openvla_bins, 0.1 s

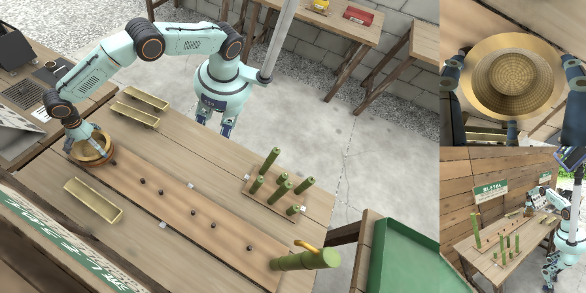R -547 -8 884, -11 52 85, -82 -52 21, 142, tips 0 -85 145, 74 42 145, -74 41 145. Base. Camera 891, 11 -53 -84

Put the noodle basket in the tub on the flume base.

128 130 131 128 128 128 248 128 128 128 128 128 128 128 128 128 128 128 128
